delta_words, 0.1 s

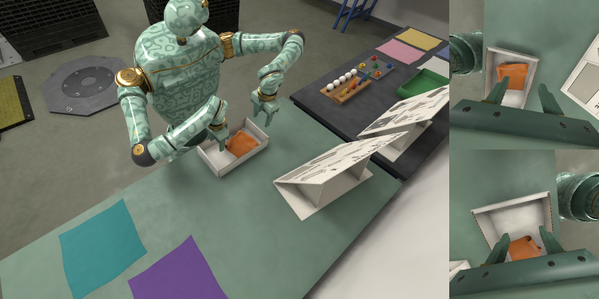R -31 715 525, 0 100 0, -60 -1 80, 61. L 159 634 594, 1 100 0, 61 0 -79, 61. Base. Camera 818, 0 82 57, 100 0 0

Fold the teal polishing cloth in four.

L right 0 B500496500
